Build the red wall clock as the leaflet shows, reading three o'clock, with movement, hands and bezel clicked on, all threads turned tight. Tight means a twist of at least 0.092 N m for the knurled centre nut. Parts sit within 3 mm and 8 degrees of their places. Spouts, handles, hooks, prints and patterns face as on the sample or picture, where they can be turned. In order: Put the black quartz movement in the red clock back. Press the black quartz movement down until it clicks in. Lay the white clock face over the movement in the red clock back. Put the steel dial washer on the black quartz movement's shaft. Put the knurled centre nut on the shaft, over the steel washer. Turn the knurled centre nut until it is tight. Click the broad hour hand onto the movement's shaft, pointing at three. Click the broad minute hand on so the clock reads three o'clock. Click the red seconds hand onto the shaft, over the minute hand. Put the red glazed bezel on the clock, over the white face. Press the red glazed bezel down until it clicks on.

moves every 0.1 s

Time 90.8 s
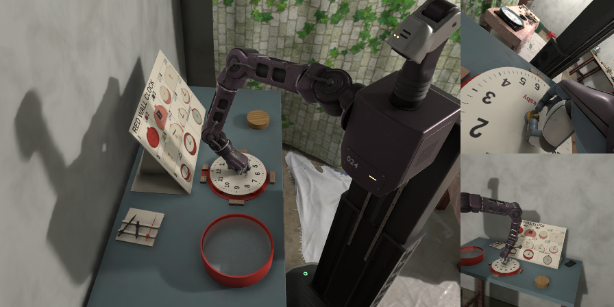C545 R515764485499600499594501466008t515524591i515551592m505538553r492536547l482535543e517660501

R499502501500547500500
R499502502500550501500
R499501502500551501500
R498501502500550500500
R498501502499550500500
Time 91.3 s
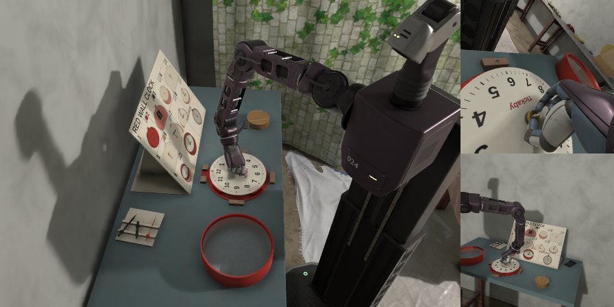C545 R514764484499600501530501405008t515524591i515551592m505538553r492536547l482535543e523657507

R499501502499548501500
R499501503500546500500
R499501503500545500500
R500501502500544500500
R500501502500545500500
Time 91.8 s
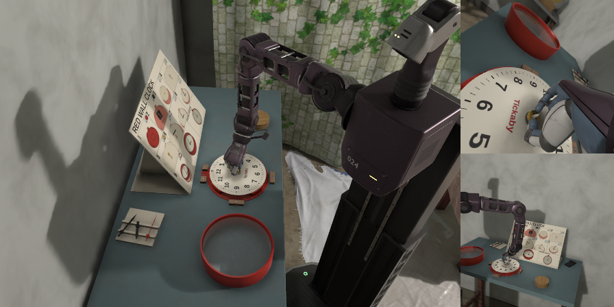C545 R513764485499600502449501414008t515524591i515551592m505538553r492536547l482535543e526655510

R499501503500547500500
R499501503500549500500
R500502503500550500500
R500502504500548500500
R501502504500543500500
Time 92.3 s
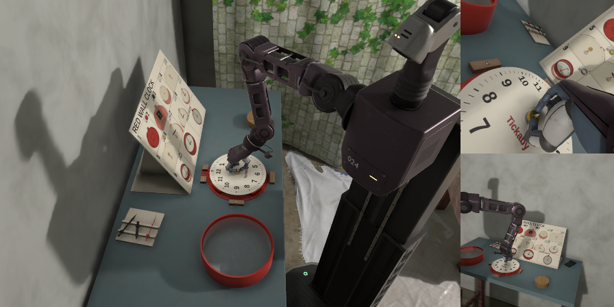C545 R514764486501600502401501484008t515524591i515551592m505538553r492536547l482535543e526657509

R501502503500533500500
R501502502500517500500
hold
hold
R500501502500498500500t500506498i501493497
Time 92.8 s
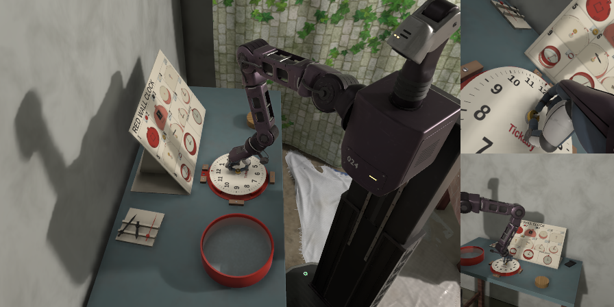C545 R514764486501600502400501506008t515524591i515551592m505538553r492536547l482535543e525659508

R500501502500494500500t500503499i500497499
R499502501499481500500t500499500i500501500
R499502501499467500500t500497500i500503500
R499502500499455501500t500495501i500505500
R499502500499449501500t499496500i499506500
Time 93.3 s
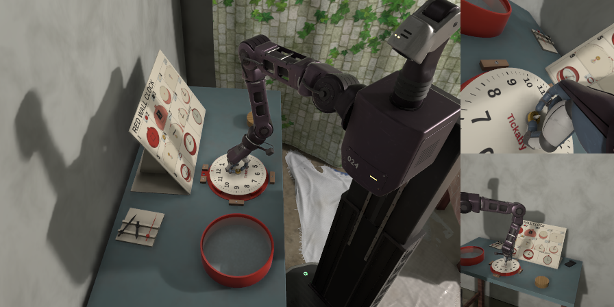C545 R513764485500600501411500454013t515521591i515554592m505538553r492536547l482535543e526656509

R500502501499450500500t499499500m500499504r500499503l500500502
R500502501500452500500m500498506l500498504
R500501501500455500500i500501499m500499507l500499503
R500501501500455500500m500500505r500498503l501498504
R501501501500455500500m500500504r500498503l501499503
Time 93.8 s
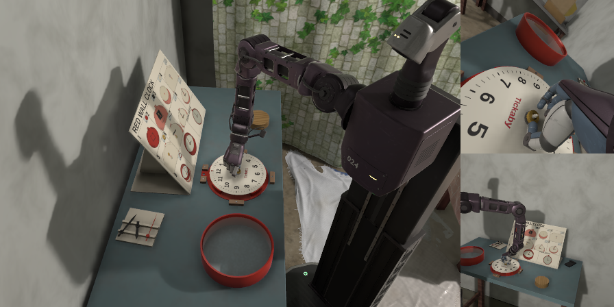C545 R513764485499600501478500403014t514521591i514558591m505536560r492534551l482533547e526655509

R502502500500452500500
R503502500500450499500m500500502r500500502
R503502501500447499500l500500501e487509488
R503502502500445499500r500500501
R502502502500444499500r500500501l500500501
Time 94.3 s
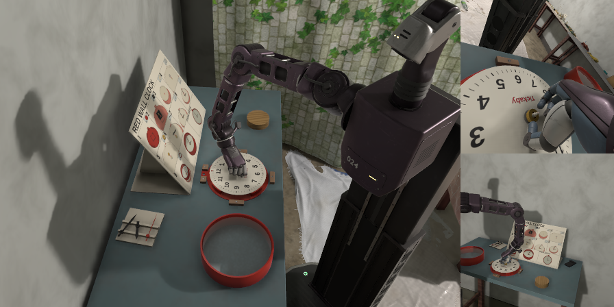C545 R513764484499600499558500419014t514521591i514558591m505536562r492533554l482533550e521659505

R503502503501443499500r500500501
R502502502501443500500
R503501502500444500500r500501501
R503501502500443499500e485503483
R503501502500444499500t500504499i500497500
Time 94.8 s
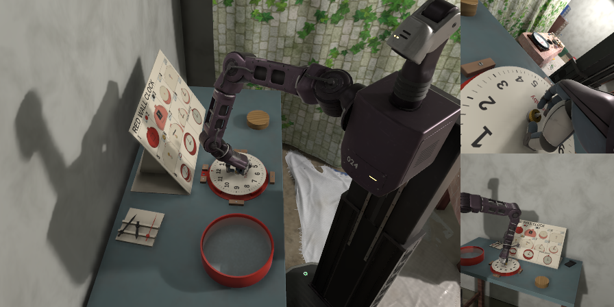C545 R514765485500600500600500509014t514521591i514558591m505536562r492534555l482533550e515662498

R501501502500449499500t500505499i500495500e492504489
R501501502500457500500
R502501502500472500500i500495500
R501501501500488500500t500498500i501495500
R501501501500509500500t500498500i500499500
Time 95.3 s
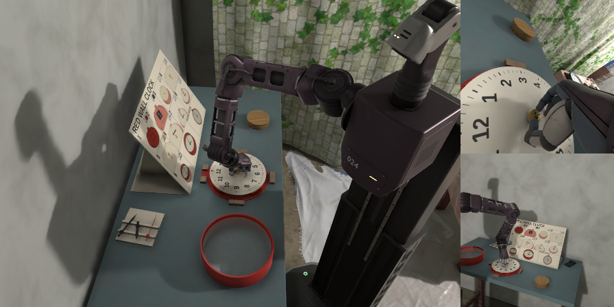C545 R515765485500600500576500565008t514524590i515552592m505536562r492534555l482533550e513663496

R500502501500527500500t500502499i500497498m500500499r500500499l500500499
R500502501500540500500t501505498i501495497m500500497r500500497l500500498
R499501500500547500500i501495497l501500498
R499501500500550500500t501506498i501493497m500500497l501500498
R499501501499551500500m500500497r500500498l501501498
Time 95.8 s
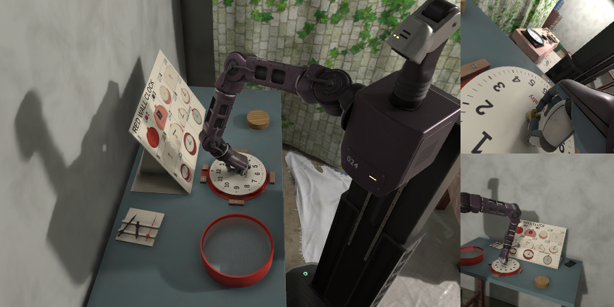C545 R514765485500600501600500491007t515525590i515552591m505536559r492534553l483533548e516662499

R499501501499551500500r500500498
R499502501500551500500m500500497r500500498l500500498
R499502501500551500500t500506498r500500498l500500498
R499501501499550500500m500500497r500500498
R499502501499551501500
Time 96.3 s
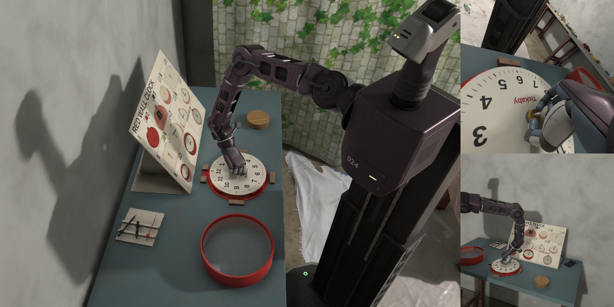C545 R514765485500600500552500414007t515525590i515552591m506537555r492534550l482533545e521660505

R499502501500551500500m500500498r499501498l500500498
R499502501499550500500
R499502501499547500500
R499502501499546500500m500501499r500501499l500501499
R499502501499545500500
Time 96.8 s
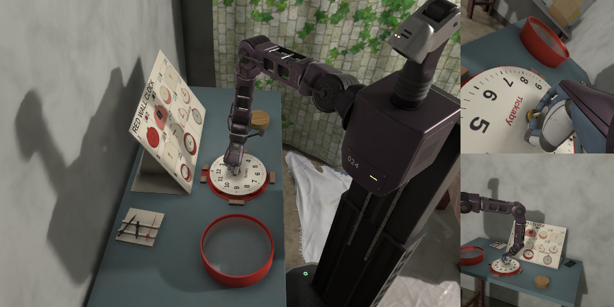C545 R513765485500600500474500403007t515525590i515552591m506537553r491535548l482534543e525656509

R499502501500545500500
R499502501500547500500
R499502501499546500500
R499502502499542500500
R499502502500534501500
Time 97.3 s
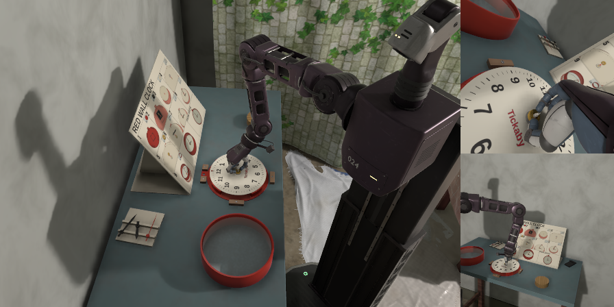C545 R514765486501600500409500459007t515525590i515552591m506537553r492535547l482534543e526656510

R499502502500519501500
hold
hold
R499502501500498500500t499506498i501494497r500501499l500501500
R499502501500494500500t500503499i501497499
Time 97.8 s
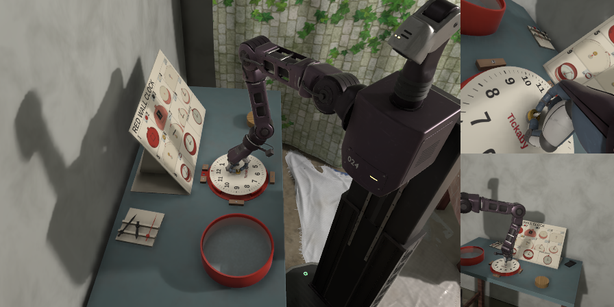C545 R514765486501600501406501467007t515525590i515552591m506537553r492536547l482535543e526657509

R498502500499482501500t500499500i500501500r500499500l500499500
R498502500499470501500t500497500i500503500r500499501l500499500
R498502499499460501500t499495501i499504500
R498501499499455500500t499496501
R499501500499455500500t499498500
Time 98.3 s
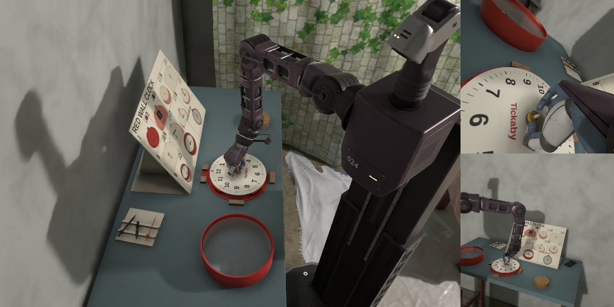C545 R513765485500600500444500417014t514520591i514556592m506537553r492535548l482534543e526656510

R500501501500455500500i500501500
R501501500500454500500t500501500i500502500m500499504r500500502l500500502
R502501500500454500500t500501500m500500505r500498503l501499503
R503502501500453500500m500500505r500499505l501499505
R503502502500450500500m500500505
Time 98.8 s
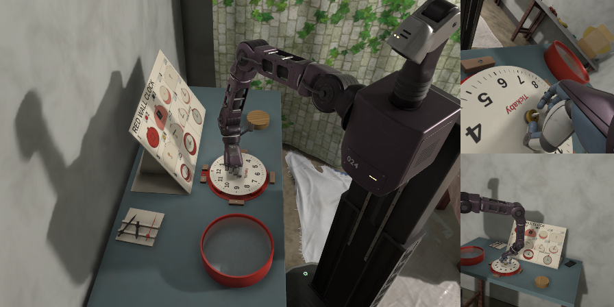C545 R513765484499600499525499403014t514521591i514558592m506537558r492534552l482533547e524658508

R503502502500449499500m500500504r500500502l500500503
R503502502501449499500m500500504r500500502l500500502
R502501502500449500500
R502501502500448500500r500500502l500500501e487507486
R502501501500448500500l500500501
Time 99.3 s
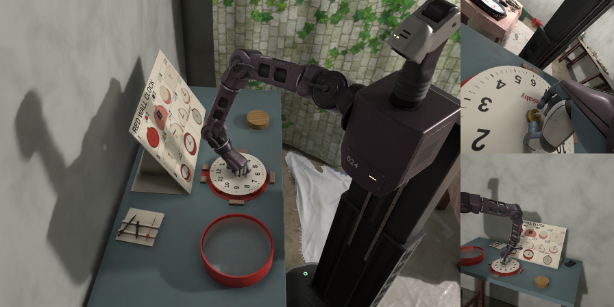C545 R514765484500600500589500455014t514521590i514558592m506537562r492534554l482533549e520662503

R502501502500448500500r500500501
R503501502500448500500
R502501503500448500500
R501502502500450500500t500505500i500495500
R500502502500457500500
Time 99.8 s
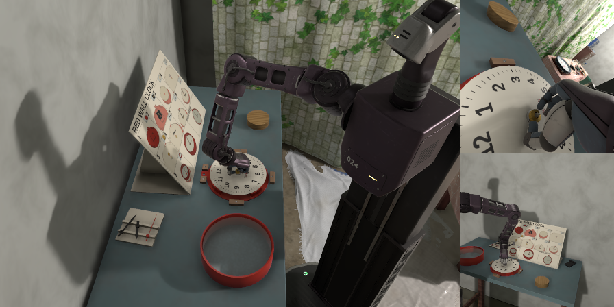C545 R514765485500600499585500553011t514523591i514556592m506537562r492534555l482533550e516664498

R500501502500467500500i500495500
R501501502500482500500i501495500
R501501502500499500500t500499499i500498499
R500501501500519500500t500502498i501496497m500500498r500500499l500500499
R500501501500535500500t501505497i501494496m500500497r500500497l501500498
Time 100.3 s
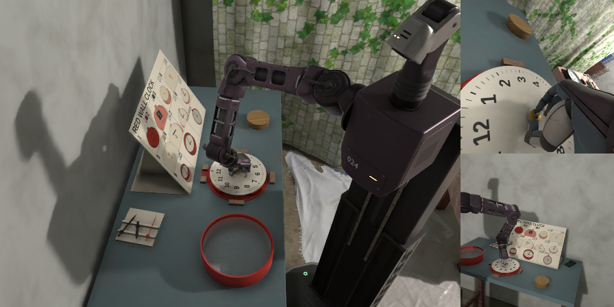C545 R515765485500600500583500556008t514525590i515552591m506537561r492534555l482533550e516664498

R500502501500546500500
R499502500500550500500t501506498i501493498m500500497l501500498
R499501500500551500500m500500497r500500498l501500498
R499502501500552500500r500500498
R499502501500552500500m500500497r500500498l500500498
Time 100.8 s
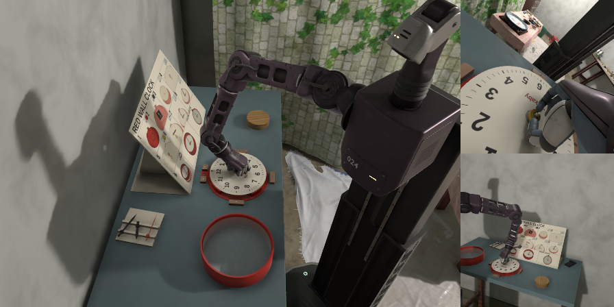C545 R514765484500600500595500468007t515525590i515552591m506537557r492534551l483533547e519663501

R499502501500552500500
R499502501499551500500m500500498r500500498l500500498
R499502501499552500500m500500498r500500498
R499502501500552500500
R499502501500551500500
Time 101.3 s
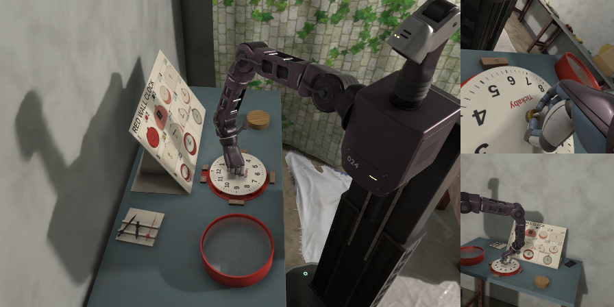C545 R513765485500600500528500404007t515525590i515552592m506537554r492533549l482533544e524659507

R499502501499549500500t499506498m500501499r500501499l500501499
R499502501499547500500
R499502501500546500500
R499502501500546500500
R499502501499546500500t499504498i501496498r499501499l500501500
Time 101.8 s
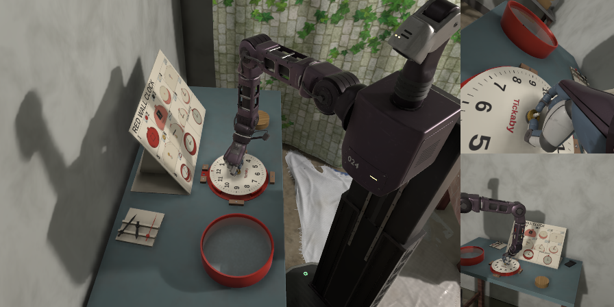C545 R513765485500600500445500416008t515524590i515551592m506538553r492534548l482534544e526656510

R499502501499547500500m500499501r499501500
R499503501500544500500
R499503501500540500500m500499502r500500502l500499501
R499503501500528500500
R499503501500513501500
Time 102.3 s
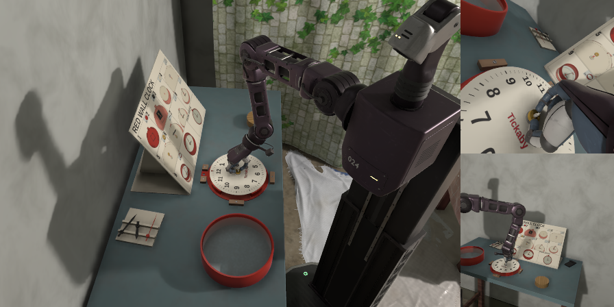C545 R514765486501600500405501468007t514525590i515552591m506537555r492535549l482534544e527657510

hold
hold
R498502501500498500500t500502499i500497499m500500501l500500501
R498502500500494500500t500501500i500499500m500500501l500500501
R498502500499482501500t500499500i500501500m500500499l500500499
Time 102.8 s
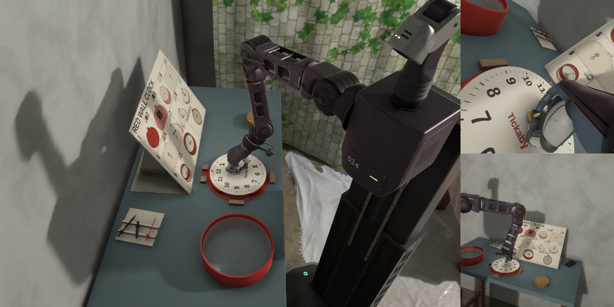C545 R514765486501600500407501462007t514524590i515552591m506537556r492535550l482534545e527657510

R498502499499469501500t499496500i500504500m500500499l500500499
R498502499499460501500t499496500
R498502499499455500500
R499501501499454500500
R500501501500455500500t500499500
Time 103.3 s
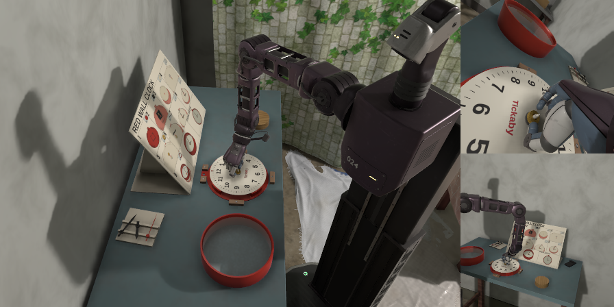C545 R513765485500600499458500409014t513520590i515556591m506537555r492535550l481534544e526656510

R501501500500456500500
R502501500500455500500t501501500i500502500m500500503r500500502l501500503
R502501501500454500500m500500505r500499504
R503502502500451500500i499502500m500500505
R503502502500449500500m500500504r500499504
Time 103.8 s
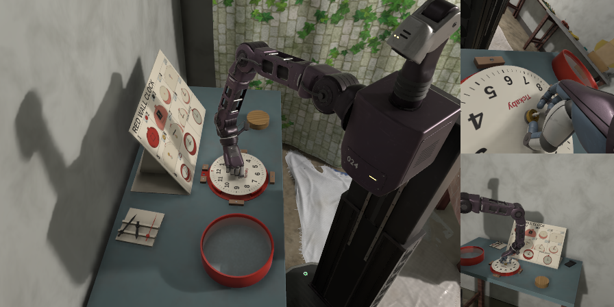C545 R513765484500600499541500409014t514521590i515558591m506537560r492534553l482534547e524659507

R503502502500448500500m500500503r500500502l500500501
R503501502500448499500r500500502l500500501
R502501503501448500500l500500501
R502501502500448500500l500500501
R502501502500448500500l500500501e487507486
